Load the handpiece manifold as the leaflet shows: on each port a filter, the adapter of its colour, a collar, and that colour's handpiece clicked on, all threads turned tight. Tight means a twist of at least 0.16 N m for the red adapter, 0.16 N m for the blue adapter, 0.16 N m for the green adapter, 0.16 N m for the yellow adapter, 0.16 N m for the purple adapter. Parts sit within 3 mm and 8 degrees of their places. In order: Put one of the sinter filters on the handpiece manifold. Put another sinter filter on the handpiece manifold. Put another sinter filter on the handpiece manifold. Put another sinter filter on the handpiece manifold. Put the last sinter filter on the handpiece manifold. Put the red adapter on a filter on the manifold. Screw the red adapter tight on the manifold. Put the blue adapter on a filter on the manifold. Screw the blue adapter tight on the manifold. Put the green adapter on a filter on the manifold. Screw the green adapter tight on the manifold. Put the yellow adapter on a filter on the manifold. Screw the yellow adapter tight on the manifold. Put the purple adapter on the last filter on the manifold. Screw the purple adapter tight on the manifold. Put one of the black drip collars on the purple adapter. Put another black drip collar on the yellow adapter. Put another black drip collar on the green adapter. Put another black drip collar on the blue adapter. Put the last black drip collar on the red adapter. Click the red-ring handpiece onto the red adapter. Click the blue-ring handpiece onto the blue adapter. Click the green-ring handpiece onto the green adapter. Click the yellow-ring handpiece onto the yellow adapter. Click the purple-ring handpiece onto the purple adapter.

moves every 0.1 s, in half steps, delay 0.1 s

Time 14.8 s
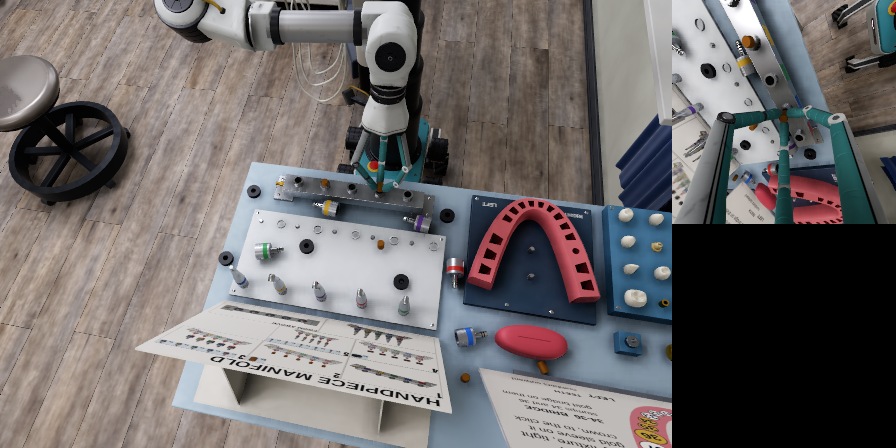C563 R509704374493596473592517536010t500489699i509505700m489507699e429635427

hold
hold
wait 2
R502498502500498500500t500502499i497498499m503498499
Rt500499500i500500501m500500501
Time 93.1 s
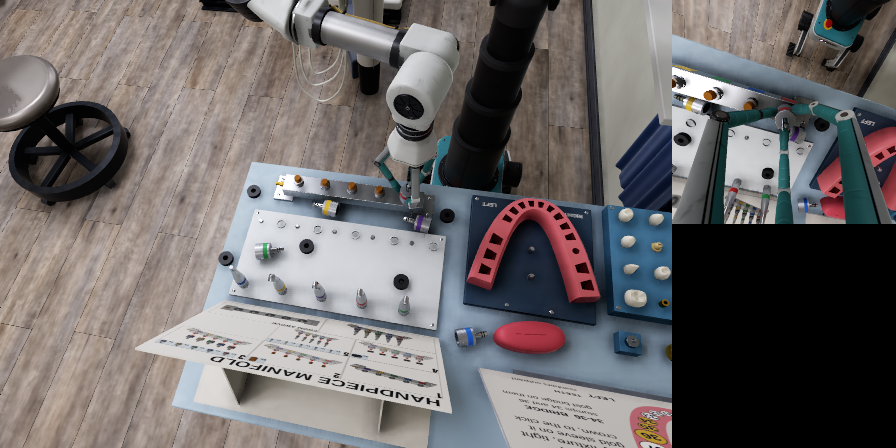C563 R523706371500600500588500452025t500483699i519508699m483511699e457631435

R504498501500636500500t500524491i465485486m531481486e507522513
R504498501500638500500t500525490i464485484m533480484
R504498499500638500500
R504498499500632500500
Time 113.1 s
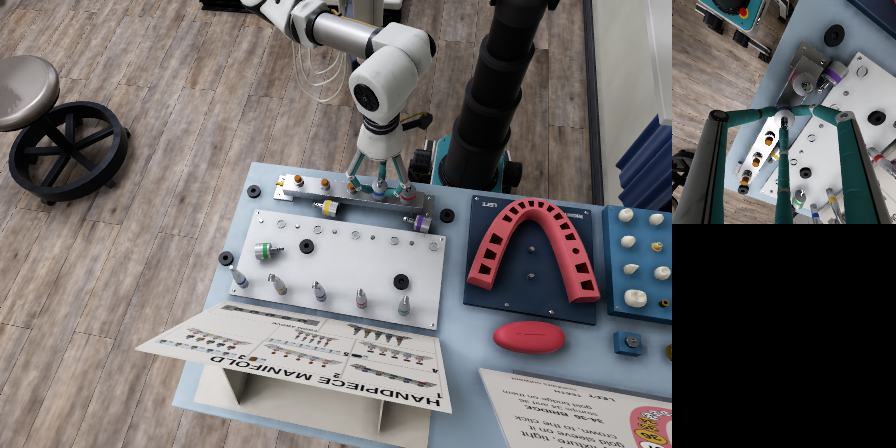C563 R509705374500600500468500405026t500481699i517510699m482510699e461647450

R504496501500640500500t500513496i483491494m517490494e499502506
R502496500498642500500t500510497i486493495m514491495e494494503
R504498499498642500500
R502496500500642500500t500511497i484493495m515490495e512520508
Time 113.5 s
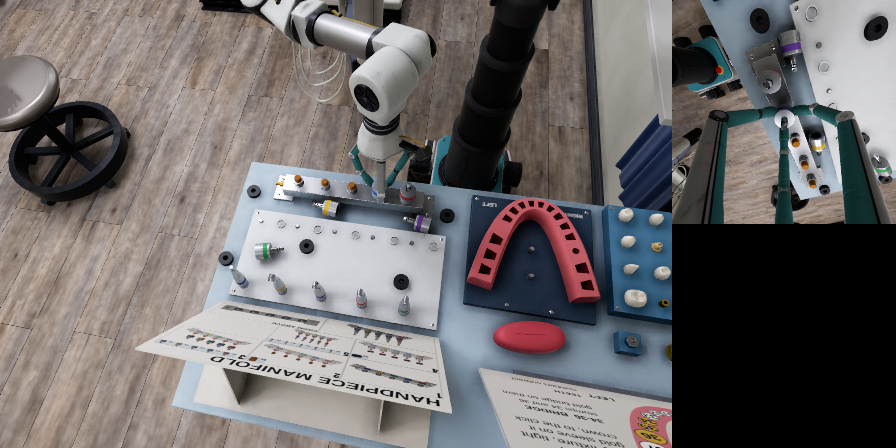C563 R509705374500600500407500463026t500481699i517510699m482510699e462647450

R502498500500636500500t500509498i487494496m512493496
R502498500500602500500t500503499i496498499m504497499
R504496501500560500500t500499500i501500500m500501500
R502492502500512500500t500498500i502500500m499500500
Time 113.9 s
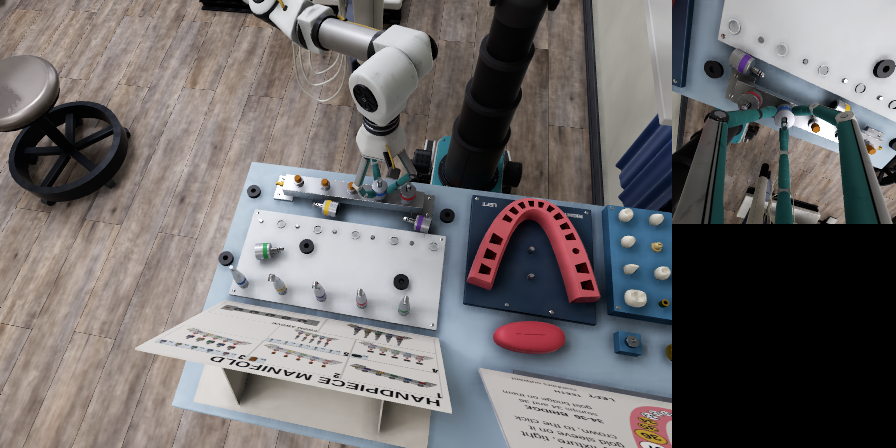C563 R509705373500600500406500535027t500481699i517510699m481511700e465652451

R502490502500474502500t500498500i501501500m499500500
R502486502498430502500t500498500i501501500m498500500
R505486503500394500500
R503490504500374500500
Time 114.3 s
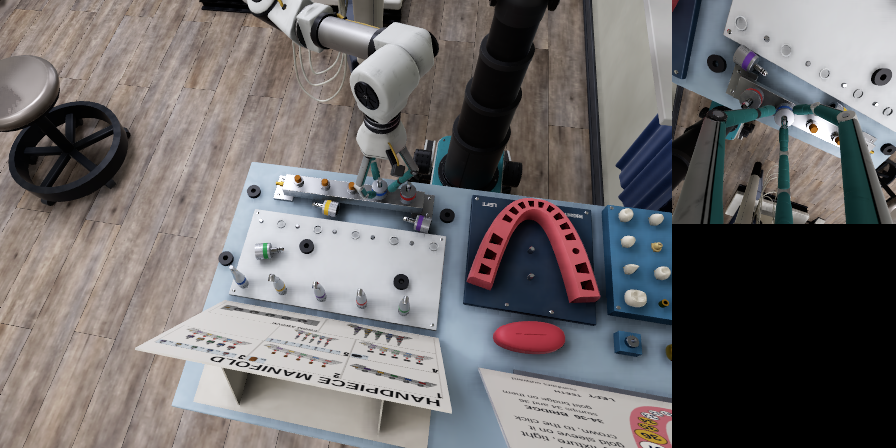C563 R509703373500600500401500515032t500478699i519511699m480511700e464651450

R503494504500366500500t500499500i501501500
R501496504500364500500t500498500
R501498504500364500500e471454497
R500498502500364500500
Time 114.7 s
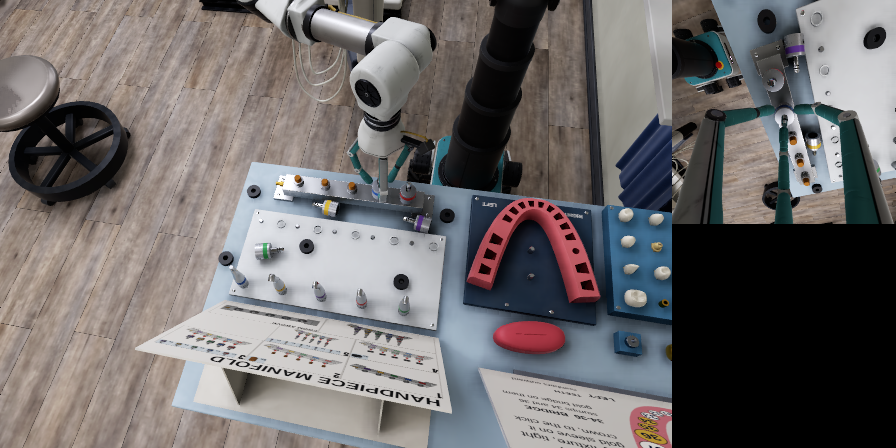C563 R509703374500600500421499438035t500476699i521512700m479512700e460644449

R502498502500364500500
R500496502500364500500
R501498504500366500500
R500498502500366500500
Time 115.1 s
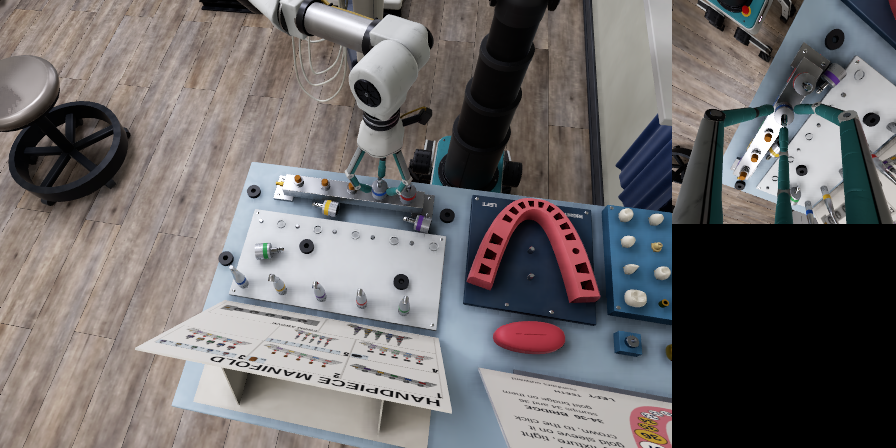C563 R509703374500600499493499400035t500476699i521512700m479512700e456637448

R502498500500364502500
R502498500500364502500
R500496500500364502500
R500498502500364500500
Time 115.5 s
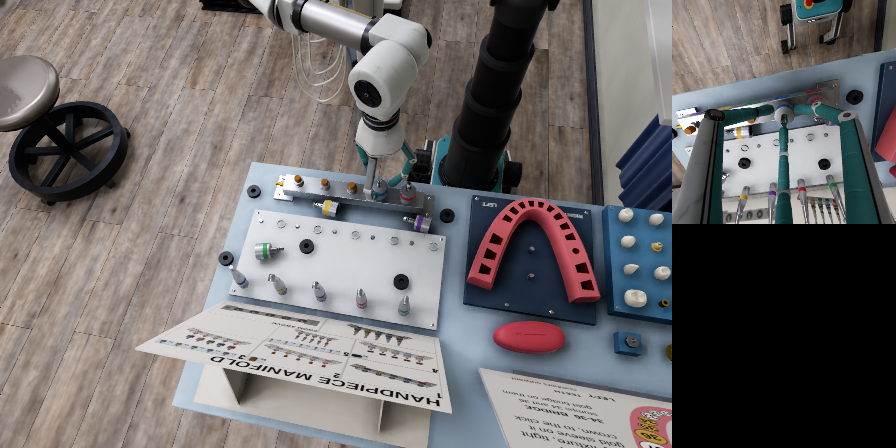C563 R509703374500600500569500427035t500476699i521512700m479512700e454633447

R502496500500364500500
R502498500500364500500
R502498500500364502500
R502498500500364502500
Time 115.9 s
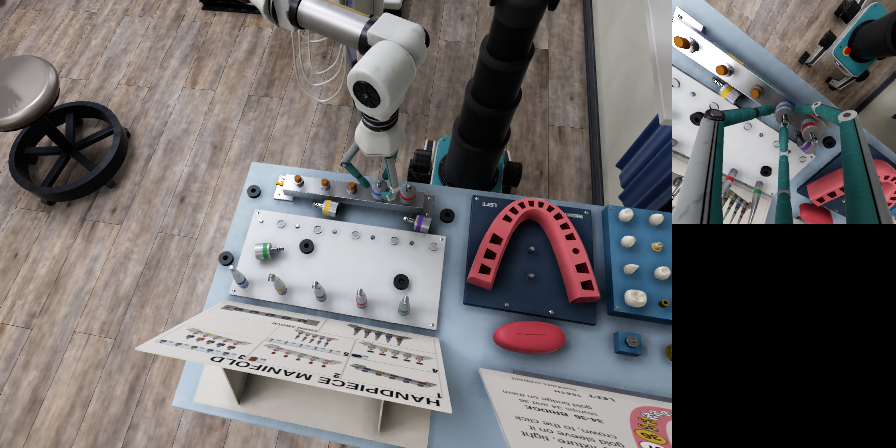C563 R509703374500600500600500502035t500476699i521512700m479512700e452629446

R504498501500364502500
R504496499500364500500e491472496
R504498501500364500500
R504496501500364500500
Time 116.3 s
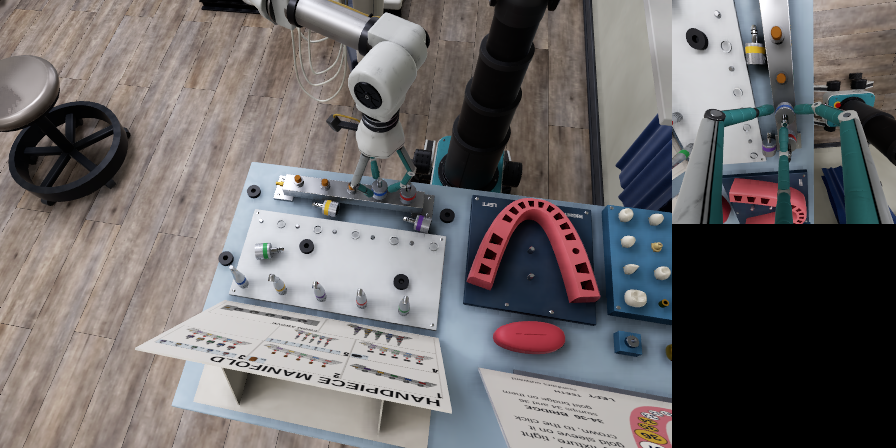C563 R509703373500600500566500575035t500476699i521512700m479512700e451626444

R504498501500366500500
R504496501500366500500
R504498501500370500500t500502500i498498500m503499500
R502504502500390500500t500504500i496497500m505498500
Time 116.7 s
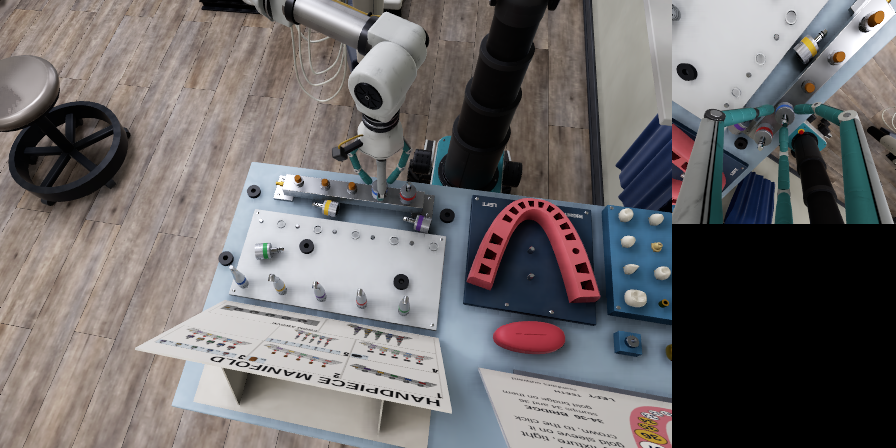C563 R509703373500600500489500599035t500476699i521512700m479512700e450622443

R502510502500418500500
R502510502500454500500t500504501i499500500m501500500
Rt500504501
Rt500503499i494497498m507497498
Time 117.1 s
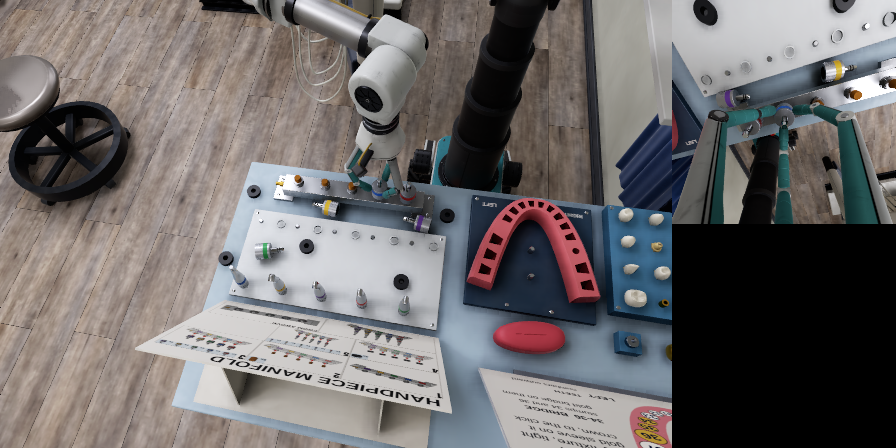C563 R509704373500600500446500584029t500480700i519511700m481511700e450621442

Rt500508496i486491495m516491495
Rt500514494i478487492m523487491
R502498502498508500500t500515495i478487492m523487491
R502498502498548500500i478489492m523489491
R502498502500594500500
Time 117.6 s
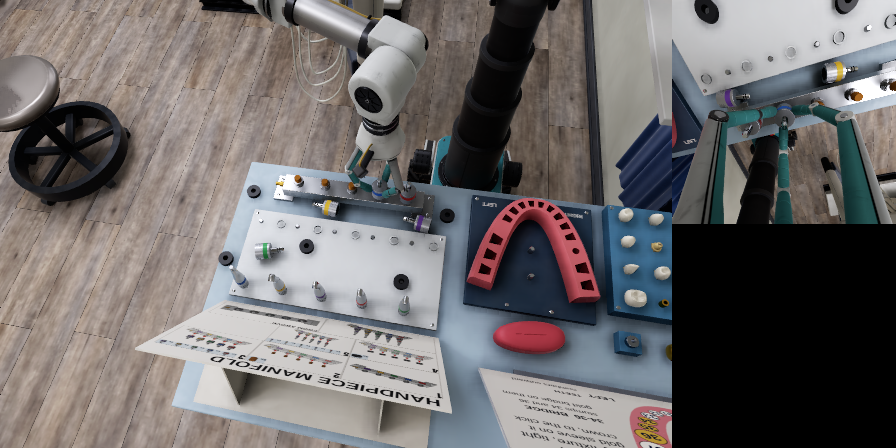C563 R509704373500600500445500584026t500482698i517509699m482509700e450621442

R502498500500626500500t500511497i481492494m520489493
R500498500500638500500t500509498i483495495m516491495
R500498502500640500500
R500498502500642500500t500509497i481494494m517489494e502512510
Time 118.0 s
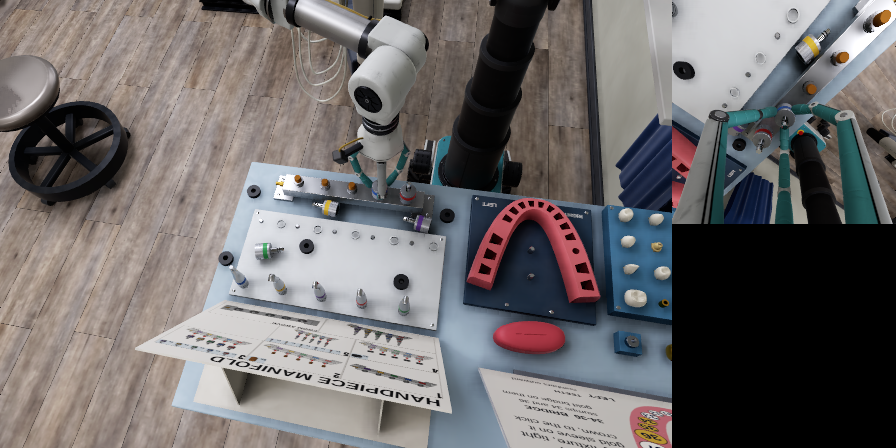C563 R509704373500600500509500600026t500482699i518509699m483511699e451624443

R502498502500642500500
R502498502500642500500i483495495m516490494
R502498502500642500500t500508497
R502498502500642500500t500510497i480494494m518489493
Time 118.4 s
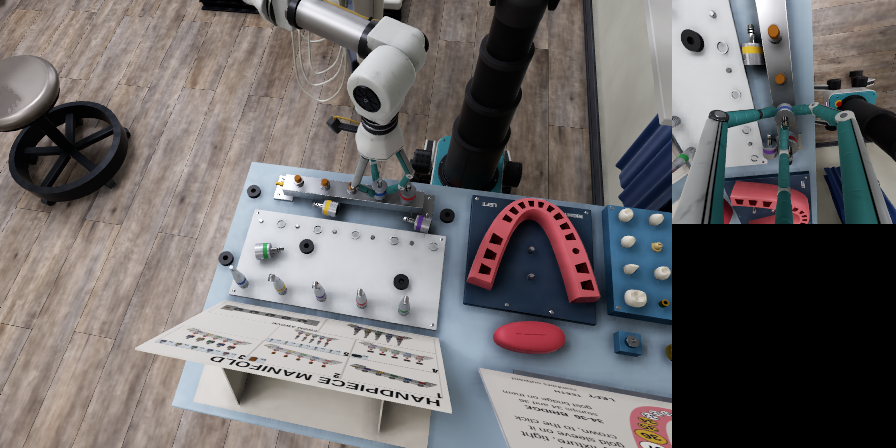C563 R509704373500600500582500558026t500482698i518509699m482510700e452627445

R502498502500642500500t500509497i482495494m516491494
R502498502500642500500t500510497i480494493m518490493
R502498502500642500500t500512496i478493492m520489492
R504498501500642500500t500514495i475492491m522487491e506516509
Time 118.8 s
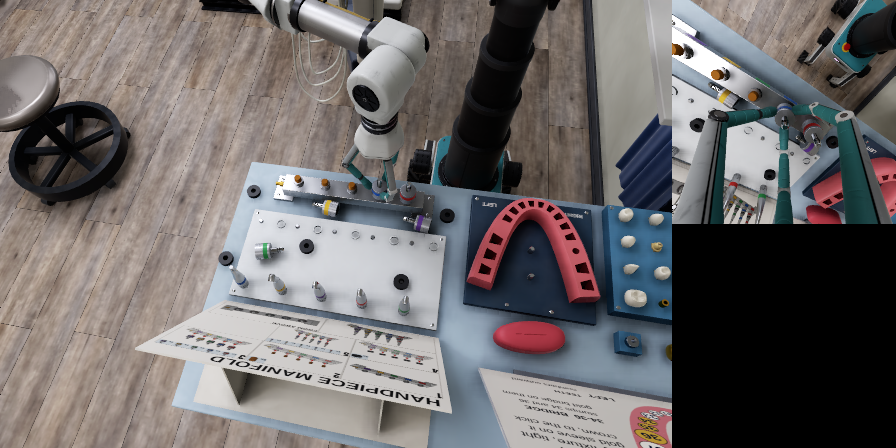C563 R509705374500600500597500475026t500482698i518509699m483510699e453631446

R504498501500642500500t500514496
R504498501500642500500
R504498501500642500500i476493492
R504498501500642500500
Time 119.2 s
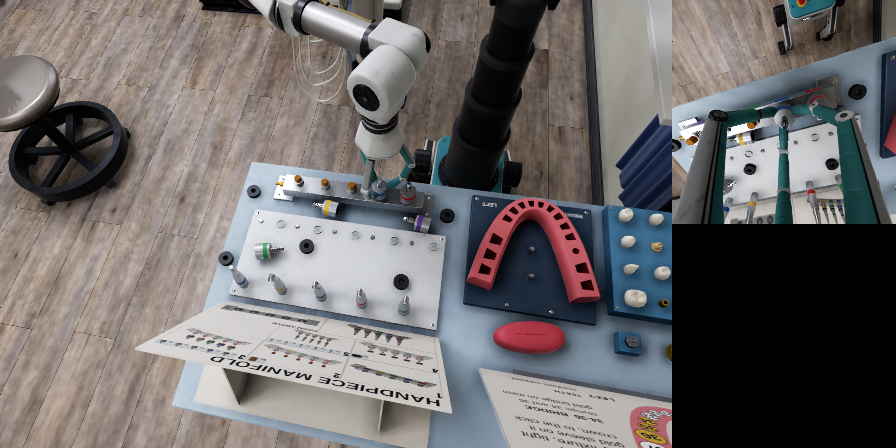C563 R509705374500600500544500410025t500482698i517509699m482510699e455635447

R504498499500642500500
R504498499500642500500t500508498i482497495m516492495
R502498500500642502500
R502498500500642500500t500510497i481496494m518492494
